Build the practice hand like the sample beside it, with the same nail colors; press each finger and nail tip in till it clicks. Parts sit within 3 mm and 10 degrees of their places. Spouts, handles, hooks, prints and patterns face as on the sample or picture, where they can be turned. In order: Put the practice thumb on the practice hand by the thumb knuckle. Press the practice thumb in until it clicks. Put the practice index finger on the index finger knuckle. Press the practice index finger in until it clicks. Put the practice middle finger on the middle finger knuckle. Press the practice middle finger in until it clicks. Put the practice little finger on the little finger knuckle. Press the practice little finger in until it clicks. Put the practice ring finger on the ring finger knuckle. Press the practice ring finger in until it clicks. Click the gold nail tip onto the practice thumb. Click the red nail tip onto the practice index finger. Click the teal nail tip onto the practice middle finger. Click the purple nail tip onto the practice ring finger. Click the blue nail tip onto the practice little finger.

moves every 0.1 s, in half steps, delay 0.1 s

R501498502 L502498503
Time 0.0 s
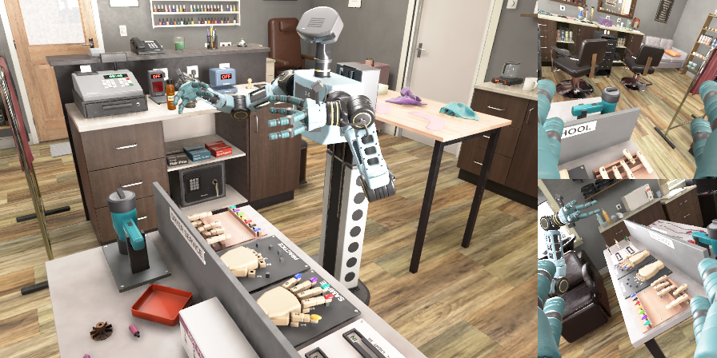C525 R430586607533507406414543473112t519434631i519566631m481566631r481434631e466618700 L504569493400507503501476597112t519566631i519434631m481434631r481566631e585630522

R504502499503500500500
R512510493514500499500
R527526483534500499500
R539550479559506499500
R542576483583516501500e481436524
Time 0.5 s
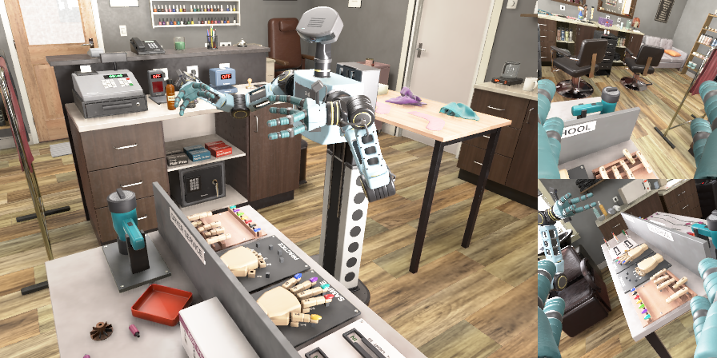C525 R432589606533515407414545477112t519434631i519566631m481566631r481434631e465617701 L504569494400507503501476597112t519566631i519434631m481434631r481566631e585630522

R532600503598532502500e481418534
R512614533605554504500e487408542
R488618568602574509500e496406548
R468606601589590519500e507408552
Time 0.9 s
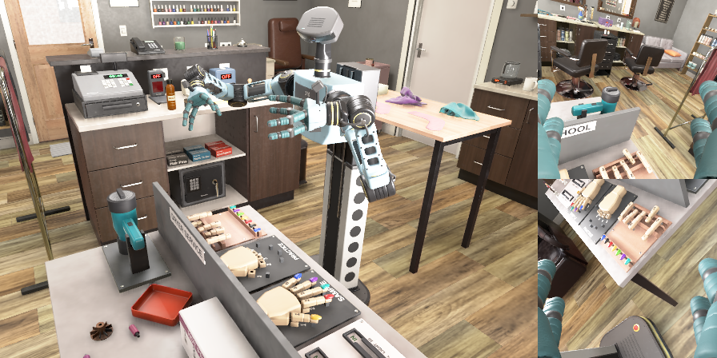C525 R437606605519564425414547518112t519434631i519566631m481566631r481434631e462604707 L504569494400507503501476597112t519566631i519434631m481434631r481566631e585630522

R456586622571598525500e517418557
R454564629551596529500e523432555
R461544621533588531500e527448547
R470528604519574528500e527460540 Le501498502
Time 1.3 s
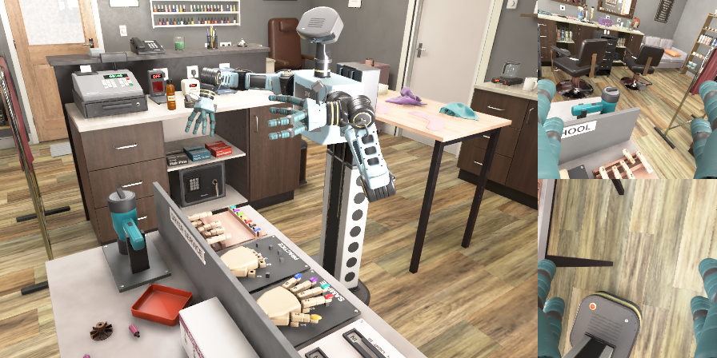C525 R429624625476590465439514578112t519434631i519566631m481566631r481434631e465589717 L504569494400507503501476597112t519566631i519434631m481434631r481566631e585630522

R481516579508556521500e521474529
R491508552504536515500e514484515 L501500502
R496502525
hold
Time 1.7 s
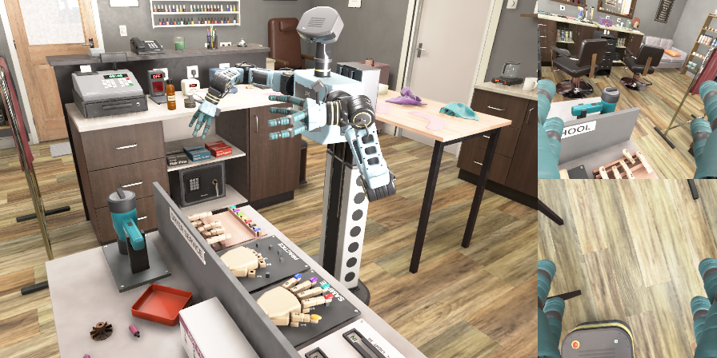C525 R424628641453587485472501596112t519434631i519566631m481566631r481434631e469584723 L504569494400507503501476597112t519566631i519434631m481434631r481566631e586630522

R501500502
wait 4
R502498503
hold
hold
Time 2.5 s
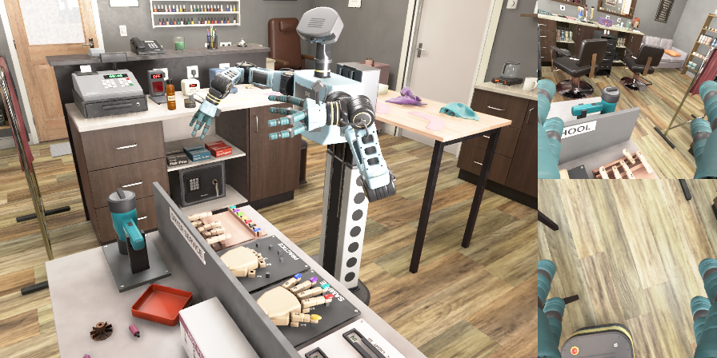C525 R424628642452587487474500597112t519434631i519566631m481566631r481434631e469583724 L504569494400507503501476597112t519566631i519434631m481434631r481566631e586630522

hold
B500502501
B501508504
B503518509
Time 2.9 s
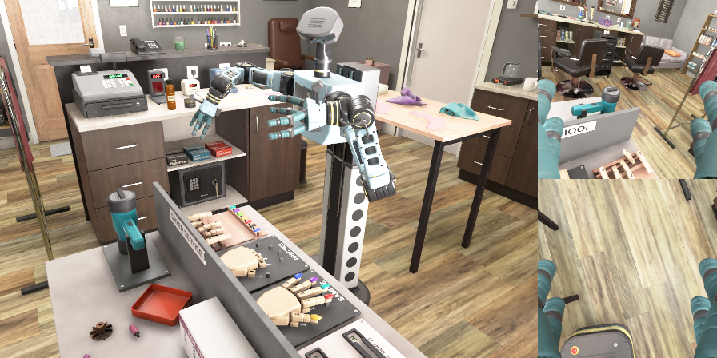C525 R424628642452587487474500597112t519434631i519566631m481566631r481434631e470583723 L504569494400507503501476597112t519566631i519434631m481434631r481566631e586630522

B504528514
R506498491 B505537518
B505545522
B506552525
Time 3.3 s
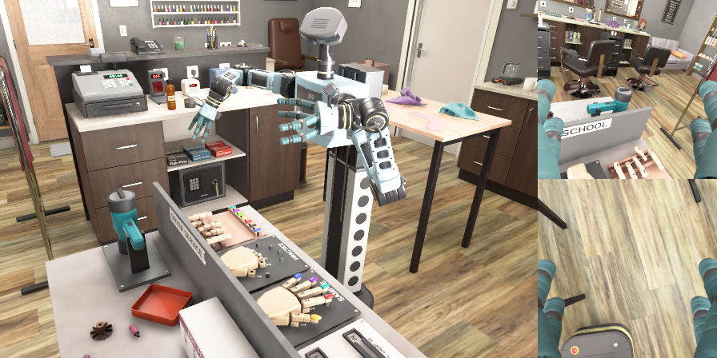C525 R427628626452587485470500595112t519434631i519566631m481566631r481434631e469583709 L512569481400507499497477597112t519566631i519434631m481434631r481566631e593630512

B507557527
B507561529
B507563531
B507564532
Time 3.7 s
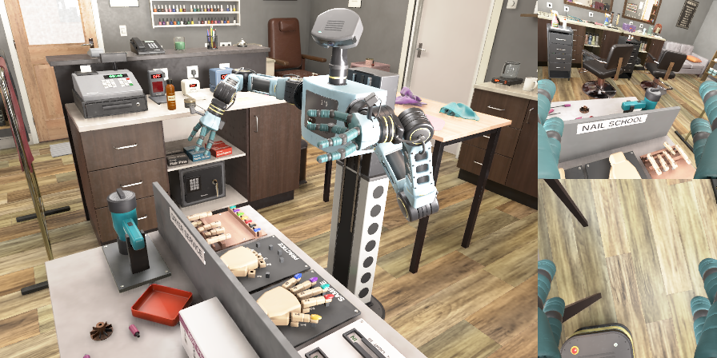C525 R435628592454587481463500593112t519434631i519566631m481566631r481434631e470583678 L531569454401507491489476597112t519566631i519434631m481434631r481566631e609630491

B507563531
B507561530
B507557528
B506552525
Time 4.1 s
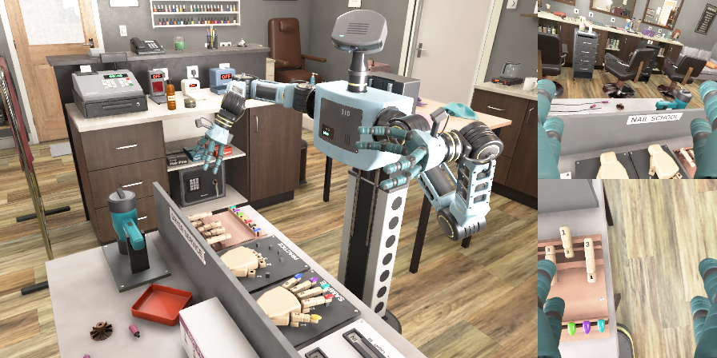C525 R448628553455587477454500589112t519434631i519566631m481566631r481434631e474583642 L557570424402507481480476595112t519566631i519434631m481434631r481566631e630630470

B505545522
B505536518
B504527514
B503518509
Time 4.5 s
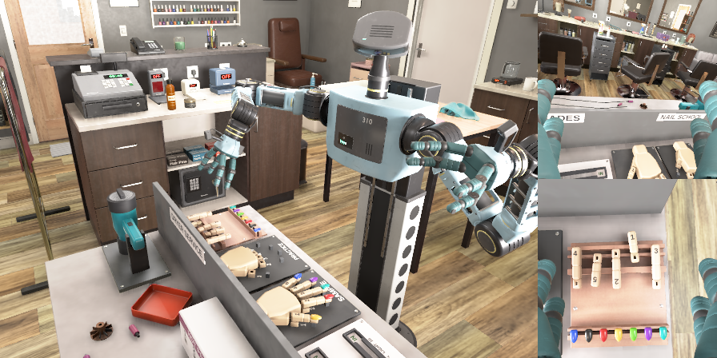C525 R459628525457587474448500585112t519434631i519566631m481566631r481434631e479583617 L577570405404507475474476593112t519566631i519434631m481434631r481566631e647630455

B501508504
hold
hold
hold
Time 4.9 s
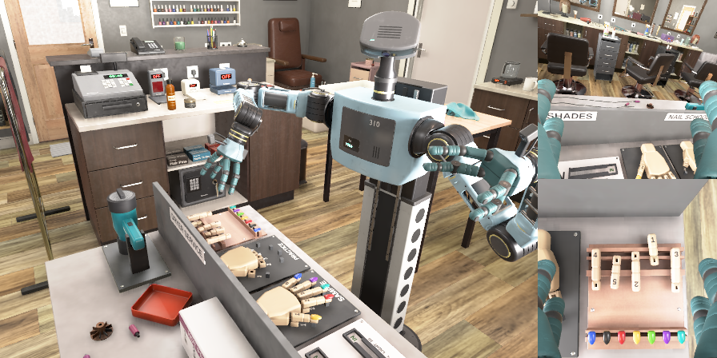C525 R462628519458587474447500585112t519434631i519566631m481566631r481434631e481583611 L581569401404507473472476593112t519566631i519434631m481434631r481566631e651630452

hold
hold
hold
hold
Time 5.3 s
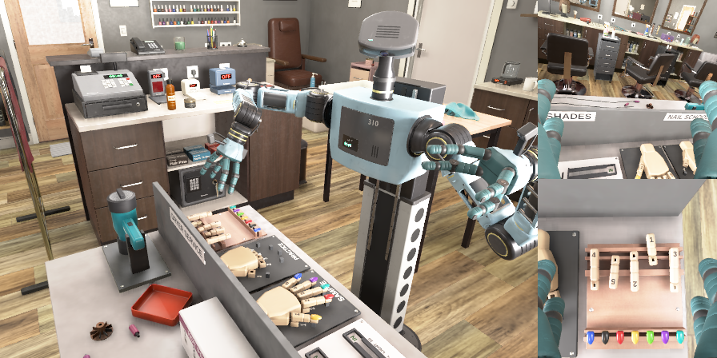C525 R461628520458587473447500585112t519434631i519566631m481566631r481434631e480583611 L581569401404507473472476593112t519566631i519434631m481434631r481566631e651630452

hold
R500502503 L500502503
R501514502e499514498 L501514502e500514500
R501528502e499530498 L501528502e500530500
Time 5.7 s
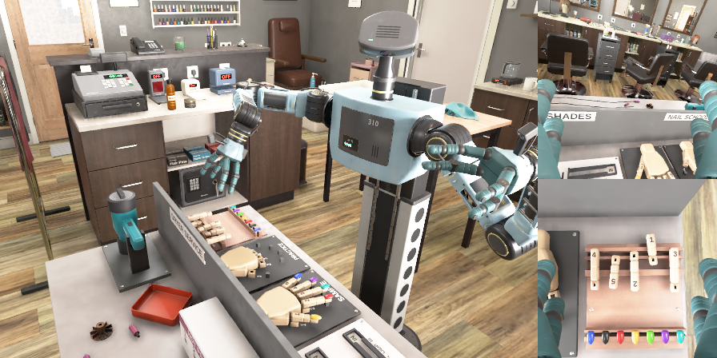C525 R461628520458587473447500585112t519434631i519566631m481566631r481434631e480583611 L581569401404507473472476593112t519566631i519434631m481434631r481566631e651630452

R501538502e499542498 L502538503e500540497
R501536502e500538500 L501534502e500536497
R501522502e500524500 L501520502e500522497
hold
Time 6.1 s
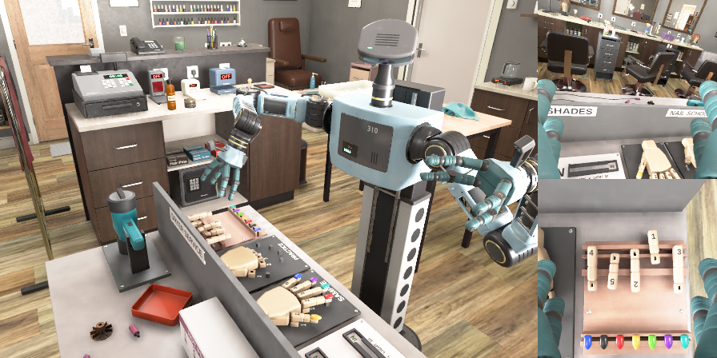C525 R461634520458587473447500585112t519434631i519566631m481566631r481434631e480589611 L581576401404507473472476593112t519566631i519434631m481434631r481566631e651636452

hold
L501500504
hold
hold
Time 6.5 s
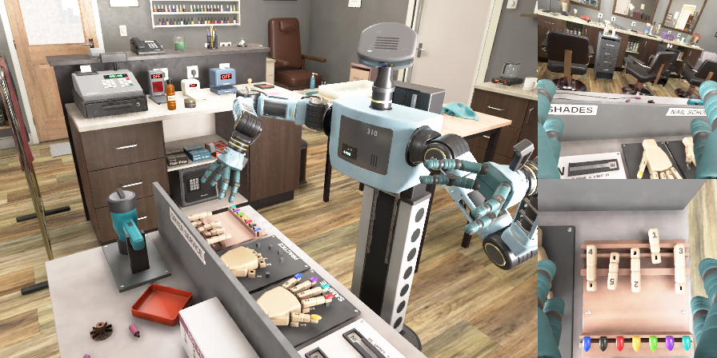C525 R462635520458587473447500585112t519434631i519566631m481566631r481434631e480590611 L581576401404507473472476593112t519566631i519434631m481434631r481566631e651637452

R497502502t500504500i500495500m500495500r500505500
R492506503t500512500i500488500m500488500r500512500
R486510505498500501500t500512500i500488500
R482512506498498504500t500511500i500489500m500489500r500511500
R478516507495498506500t500511500i500489500m500489500r500511500
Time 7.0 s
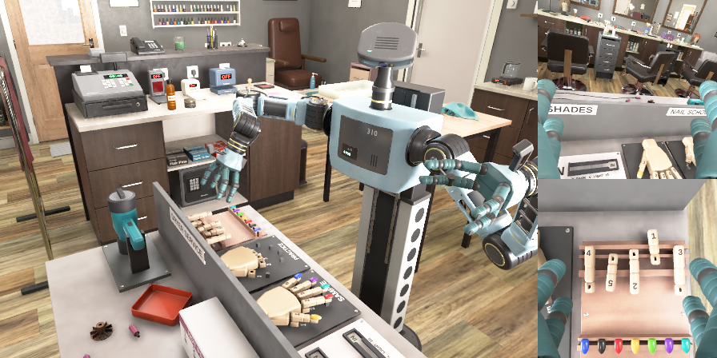C525 R460636520458586473447500585096t519444631i519556632m481557632r481443632e480591611 L581577401404507473472476593112t519566631i519434631m481434631r481566631e651638452

R473518507494496509500t500511500i500489500m500489500r500511500
R470522507493496510500t500511500i500489500m500489500r500511500
R470524507492494513500t500511500i500489500m500489500r500511500
R469524508491494512500t500511500i500489500m500489500r500511500
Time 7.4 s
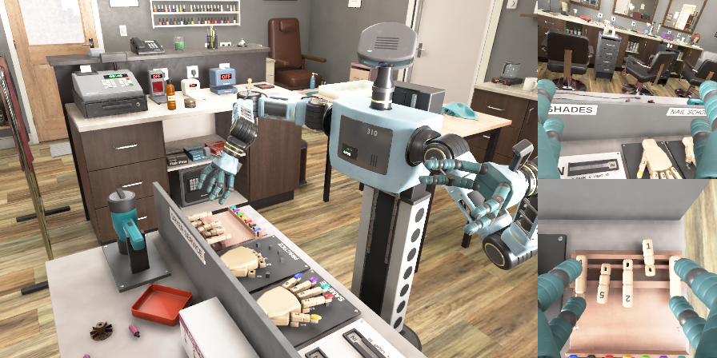C525 R455639520454584470445500583071t519457631i519544632m481544632r481456632e482592614 L581577401404507473472476593112t519566631i519434631m481434631r481566631e651638452

R470526507491494512500t500512500i500489500m500489500r500511500
R470526507490496513500t500512500i500489500m500489500r500511500
R472528506491496514500t500513500i500488500m500488500r500512500
R472528506491494514500t500506499i500487499m500487499r500513499
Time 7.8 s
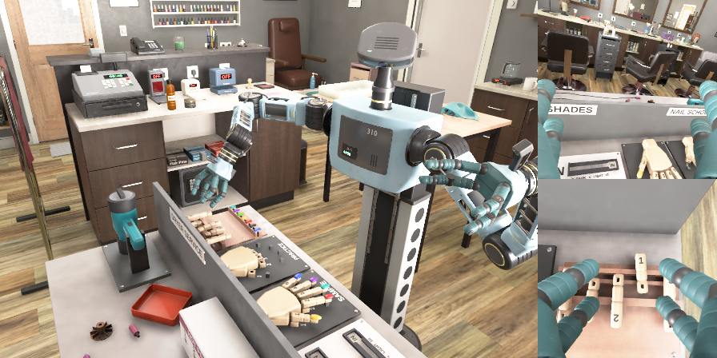C525 R450644521449578464442500582044t519472632i519532632m481532632r481468632e483595617 L581577401404507473472476593112t519566631i519434631m481434631r481566631e651638452

R474530505491494512500t500506499i500494499m500494499r500506499
R475532503493494510500i500494500m500494500r500506500
R478532501493496508500t500504499i500494498m500494498r500506498
R480530500495498506500t500513496i500480493m500480493r500520493
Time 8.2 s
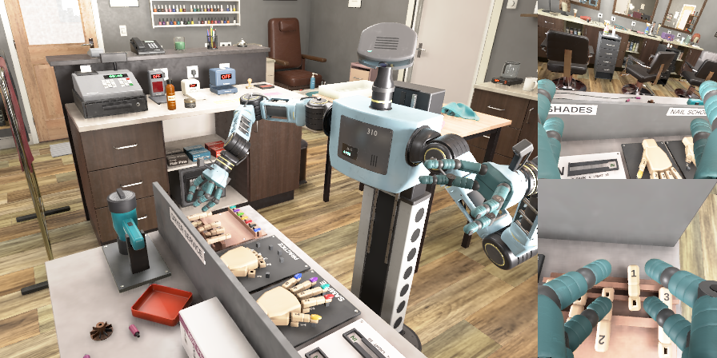C525 R444649522445572458439500580025t519480631i519522631m481522631r481478631e484597619 L581577401404507473472476593112t519566631i519434631m481434631r481566631e651638452

R484528499t500504499i500493498m500493498r500507498
R487524500t500510497i500484494m500484494r500516494
R492520499t500493503i500509504m500509504r500491504
R492516499
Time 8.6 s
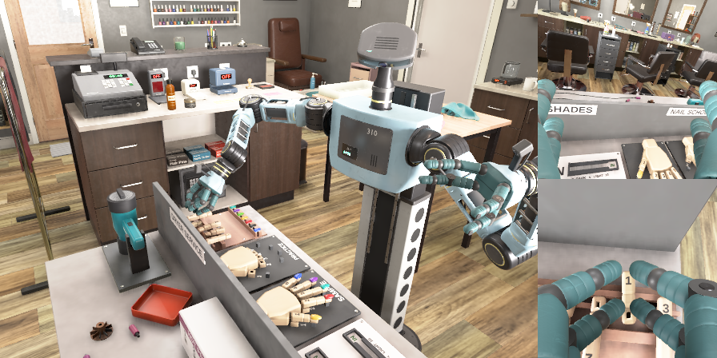C525 R441655521443570456439500579004t519489628i519509627m481509627r481491627e484598619 L581577401404507473472476593112t519566631i519434631m481434631r481566631e651638452

R496514498m500511504
R496510498
R497508500t500499500i500502500
hold
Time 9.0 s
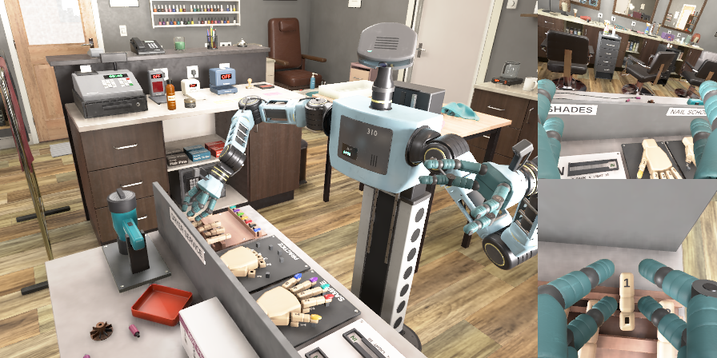C525 R440658521443570456439500579019t519482631i519517631m481518631r481482631e484599618 L581577401404507473472476593112t519566631i519434631m481434631r481566631e651638452

R501502502
R501500502
hold
hold
R501510502
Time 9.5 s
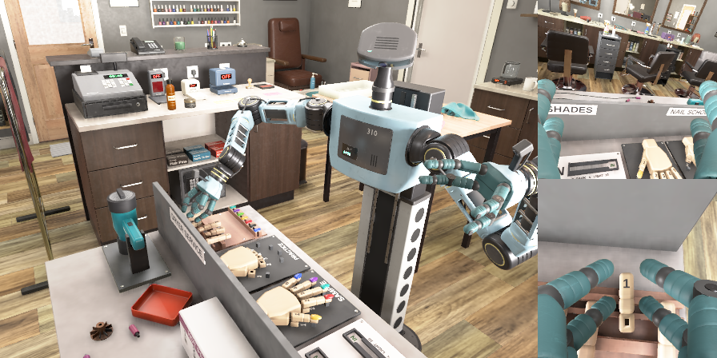C525 R439658520443570456439500579020t519482631i519518631m481518631r481482631e484599617 L581577401404507473472476593112t519566631i519434631m481434631r481566631e651638452

R502522499498500501500
R502528499
R502524499
R501516502
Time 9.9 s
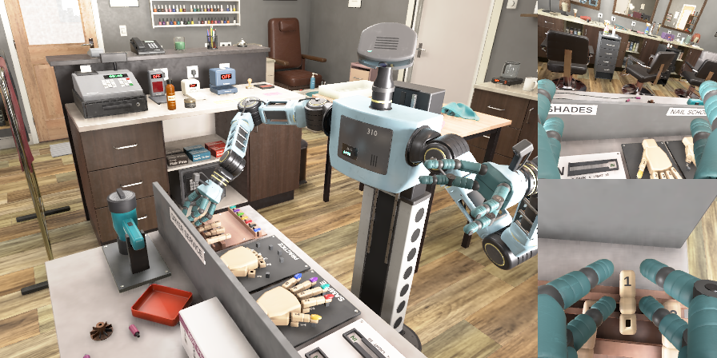C525 R439662520443569456439500579020t519482631i519518631m481518631r481482631e483600617 L581577401404507473472476593112t519566631i519434631m481434631r481566631e651638452

hold
hold
hold
hold
Rt500505500i500495500m500495500r500506500
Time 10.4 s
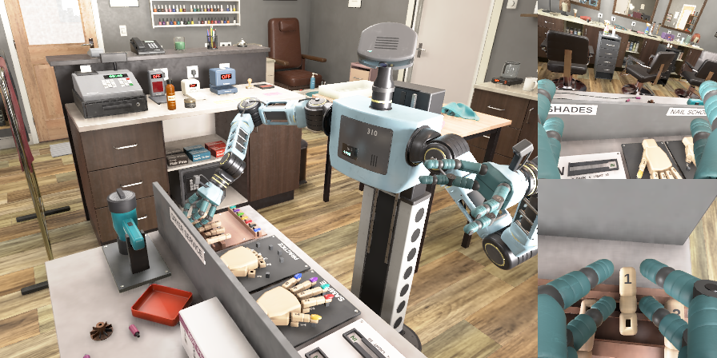C525 R440663520443569456439500579020t519482631i519518631m481518631r481482631e483601616 L581577401404507473472476593112t519566631i519434631m481434631r481566631e651638452

hold
Rt500505500m500495500r500506500
Rt500505500i500495500m500499500r500501500
Rt500505500i500495500
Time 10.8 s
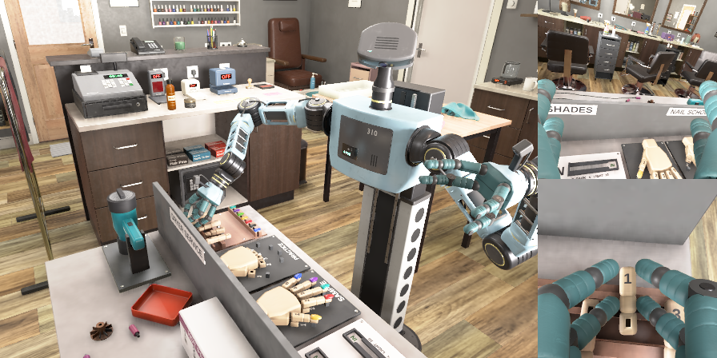C525 R440663520443569456439500579011t519486631i519514631m481515632r481486632e483601616 L581577401404507473472476593112t519566631i519434631m481434631r481566631e651638452

Rt500505500m500500499
Rt500505500i500495500
Rt500505500i500495500
Ri500495500
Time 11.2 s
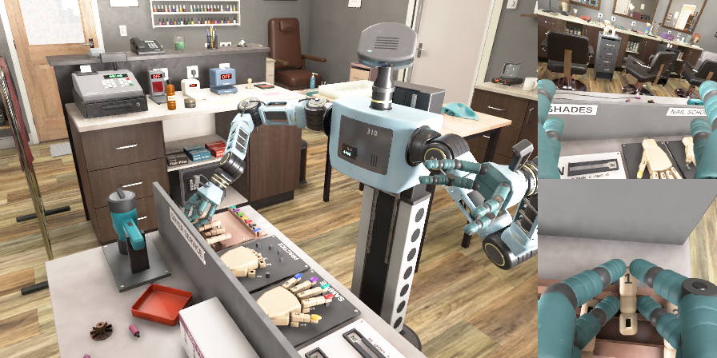C525 R440663520443569456439500579000t519492631i519509631m481516631r481485632e483601616 L581577401404507473472476593112t519566631i519434631m481434631r481566631e651638452

Rt500503498i500496498m500494498r500507498
R501496502
R501484502
R503468500
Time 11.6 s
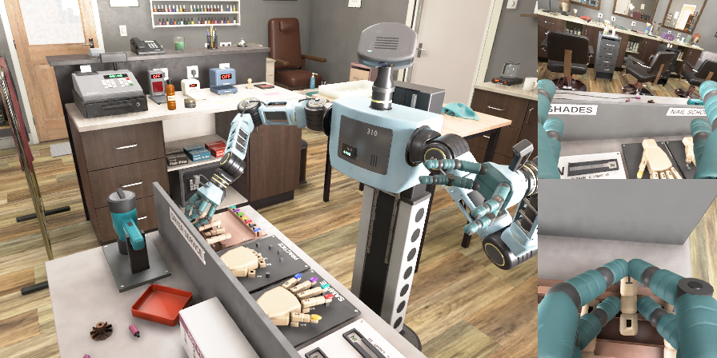C525 R440663520443569456439500579000t519494631i519507631m481516631r481487631e483601616 L581577401404507473472476593112t519566631i519434631m481434631r481566631e651638452

R505448496r500505498
R512438489500502500500
R527442475500504500500e490482483
R542456459500510500500
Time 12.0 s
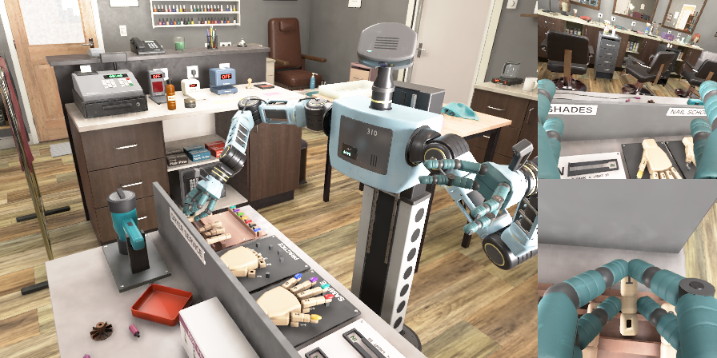C525 R440656519443569456439500579000t519494630i519507631m481516631r481487631e483599617 L581577401404507473472476593112t519566631i519434631m481434631r481566631e651638452

R560474440500520500500
R574488428500530500500
R584496418500536500500
R588498414500538503500
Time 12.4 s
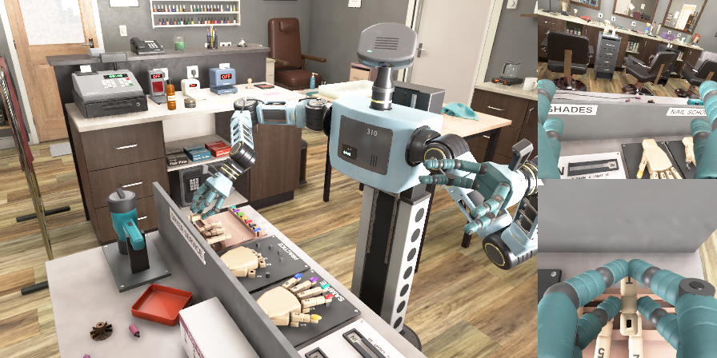C525 R450650510439570462448500585000t519494630i519507631m481516631r481487631e479599606 L581577401404507473472476593112t519566631i519434631m481434631r481566631e651638452

R590500413500540503500
R590500413500540500500e513516329
R590498413500540500500e528498333 L502498503
R591498415500540500500e546476331
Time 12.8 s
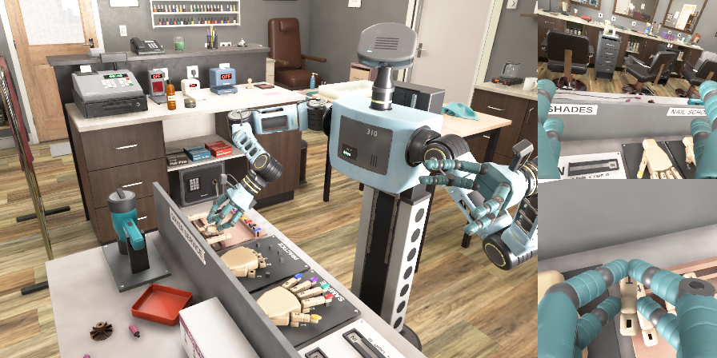C525 R465650494431569478470500595000t519494630i519507631m481516631r481487631e477603578 L581577401404507473472476593112t519566631i519434631m481434631r481566631e651638452

R591498415500540500500e564464338
R591498415498538501500e583460346
R588498417498534501500t500502499e596468361
R583502424498528501500e602476382
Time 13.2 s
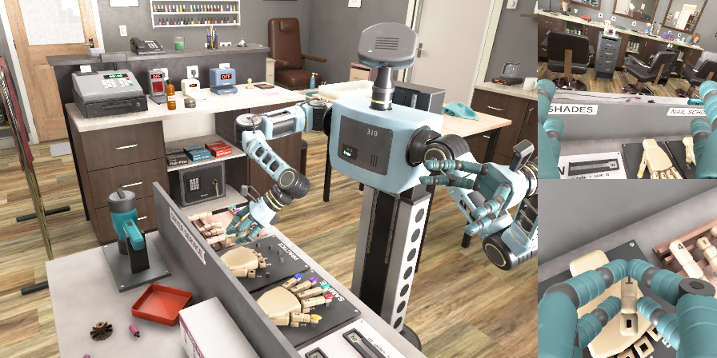C525 R480651479428569497495499600000t519494630i519507631m481516631r481487631e487598548 L581577401404507473472476593112t519566631i519434631m481434631r481566631e651638452

R571516435499520498500
R553528451499512498500
R533538471
R515536486
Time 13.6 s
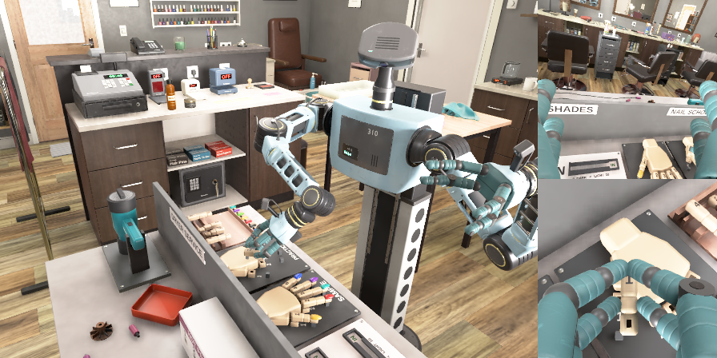C525 R493653466428569508510499599000t519494630i519507631m481516631r481487631e503596531 L581577401404507473472476593112t519566631i519434631m481434631r481566631e651638452

R506524498
hold
hold
hold
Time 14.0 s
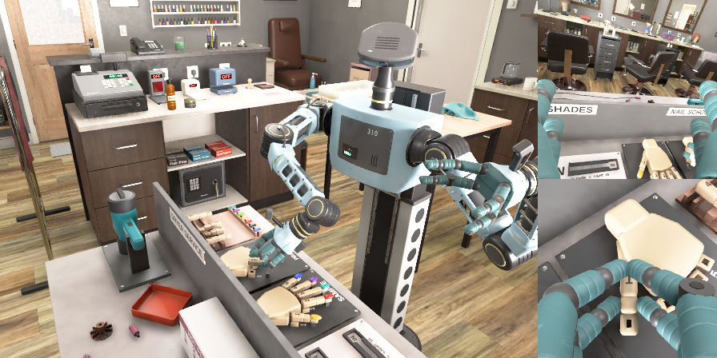C525 R496658464428569508510499599000t519494630i519507631m481516631r481487631e507599528 L581577401404507473472476593112t519566631i519434631m481434631r481566631e651637452

hold
hold
R500498503
R498498504
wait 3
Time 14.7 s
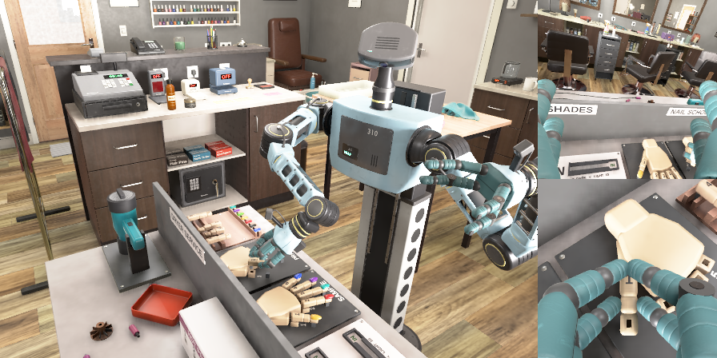C525 R495658465428569508510500599000t519494630i519507631m481516631r481487631e506599529 L581577401404507473472476593112t519566631i519434631m481434631r481566631e651638452

R503506500500496503500i500497498
R504512502501494504500
R504514502499492506500
R502512503i500497499
R502512503
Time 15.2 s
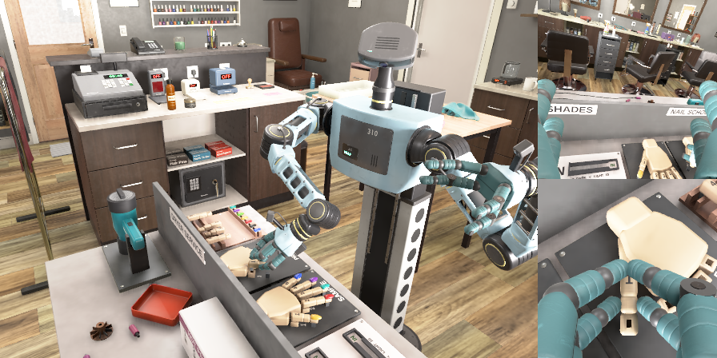C525 R496660464426567506507500600000t519494630i519507630m481516631r481487631e507600529 L581577401404507473472476593112t519566631i519434631m481434631r481566631e651638452

R500512503
R500510503
R500508503
hold
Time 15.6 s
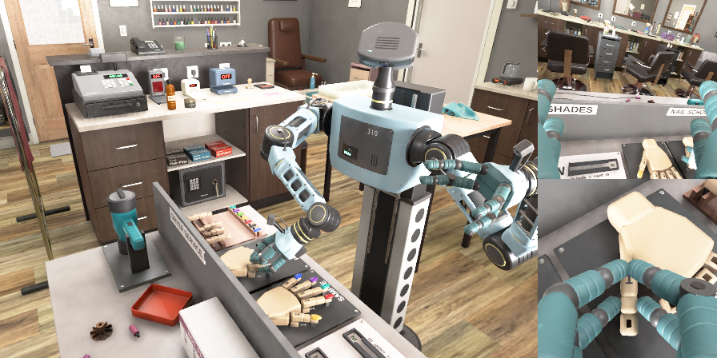C525 R496662464426567505506500600000t519494630i519507630m481516631r481487631e507601529 L581577401404507473472476593112t519566631i519434631m481434631r481566631e651638452

R501502502
hold
hold
hold
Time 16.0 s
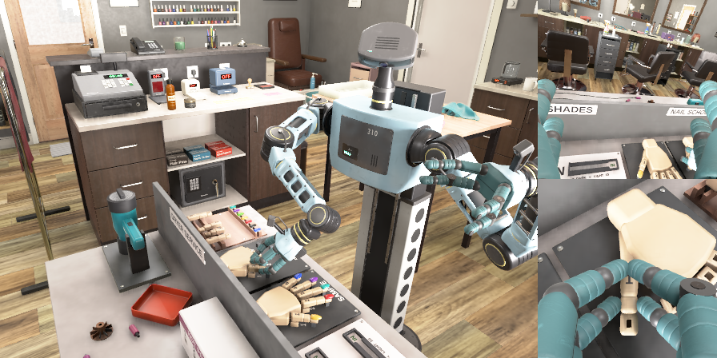C525 R496663464426567505506500600000t519494630i519507630m481516631r481487631e507602528 L581577401404507473472476593112t519566631i519434631m481434631r481566631e651638452

Rt500500499i500498499m500495499r500504498
Rt500495500i500503500m500498499r500501499
Rt500490501i500509501m500501500r500497500
Rt500490501i500510501m500502500r500496500
Rm500502500r500496500
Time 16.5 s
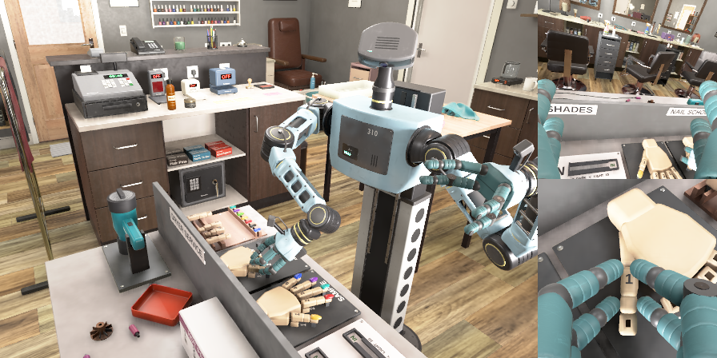C525 R496663464426567505506500600008t519487631i519512631m481516631r481485631e507602528 L581577401404507473472476593112t519566631i519434631m481434631r481566631e651638452

hold
hold
Rt500499500
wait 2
R501494504
R501484504
R501474504
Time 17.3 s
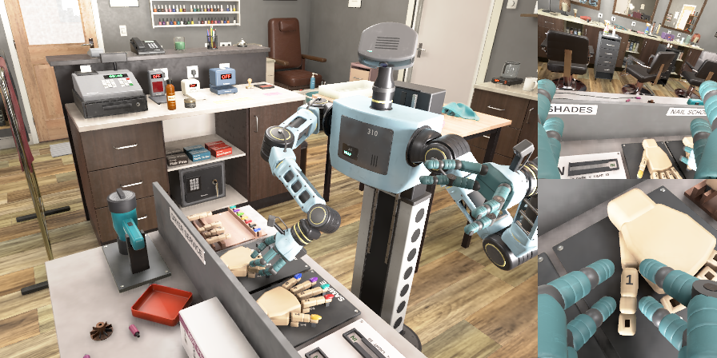C525 R496663464426567505506500600019t519482631i519518631m481518631r481482631e507601528 L581577401404507473472476593112t519566631i519434631m481434631r481566631e651638452

R500468503501500502500
R500470503
hold
hold
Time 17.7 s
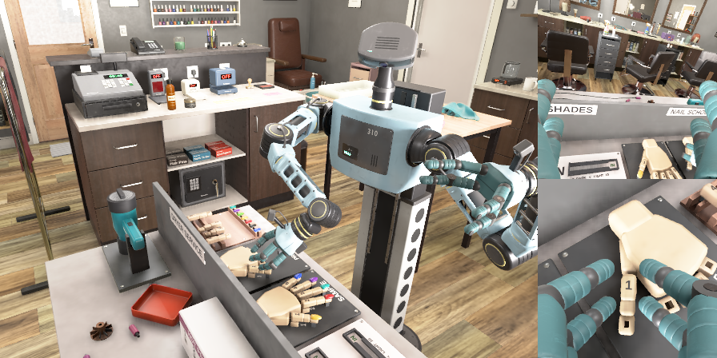C525 R496658464426567505506500600019t519482631i519518631m481518631r481482631e506599529 L581577401404507473472476593112t519566631i519434631m481434631r481566631e651638452

hold
hold
R488496504t500505500i500495500m500495500r500505500
R475494506499502498500
R466496508499506498500t500505500i500495500r500505500
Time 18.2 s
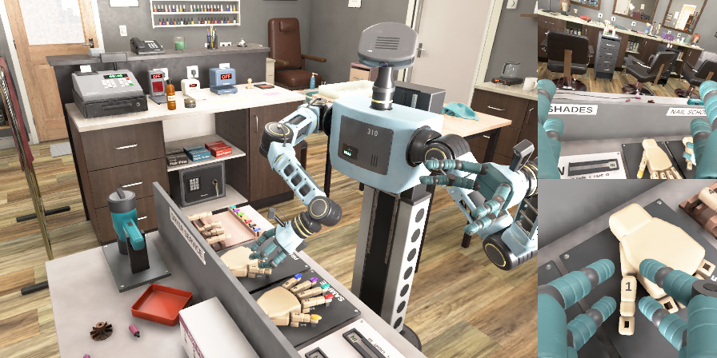C525 R495657464425566505506499600018t519483631i519517631m481517631r481483631e506598529 L581577401404507473472476593112t519566631i519434631m481434631r481566631e651638452

R466500508t500505500i500495500m500495500r500505500
R475506506498504501500t500505500i500495500m500495500r500505500
R485512506t500505500i500495500m500495500r500505500
R494516505t500505500i500495500m500495500r500505500
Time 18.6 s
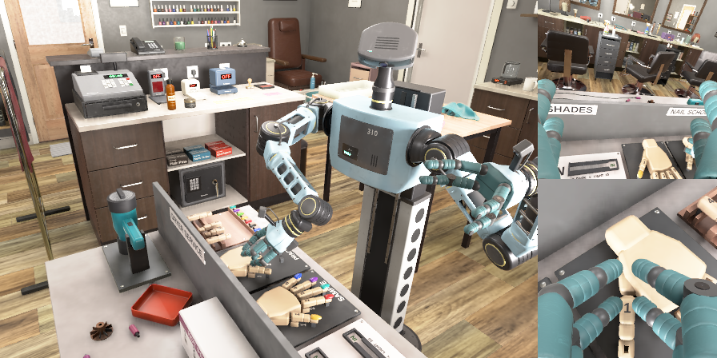C525 R490657465426567507509500600005t519490631i519511631m481511631r481489631e504598530 L581577401404507473472476593112t519566631i519434631m481434631r481566631e651638452

R498518504500502500500t500505500i500495500m500495500r500505500
R500518503t500501500i500498500m500499500r500501500
R501520502t500509496i500485493m500487494r500514494
R502524503t500505498i500492497m500494498r500506498
